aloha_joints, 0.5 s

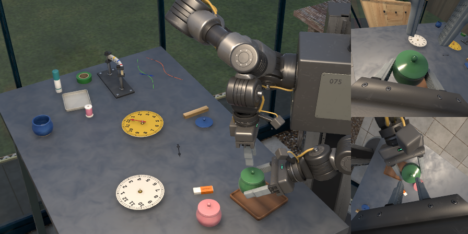R joints -27 140 46 120 -61 41 79, 432 -289 253, 2 14 -99, 100 -9 0, 32. L joints 98 -6 -100 93 -20 -4 -79, 439 -284 159, 0 -87 -50, -100 0 0, 73. Torso joints 632. Camera 1547 -267 1244, -78 -16 -61, -18 98 -3
[1.707, -0.097, -1.742, 1.623, -0.347, -0.065, -1.387, 0.66, -0.474, 2.439, 0.801, 2.087, -1.057, 0.721, 1.387, 0.29, 0.632]

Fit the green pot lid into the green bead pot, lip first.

[1.650, -0.070, -1.779, 1.800, -0.307, -0.130, -1.461, 0.57, -0.251, 2.321, 0.744, 2.131, -1.241, 0.855, 1.229, 0.29, 0.632]
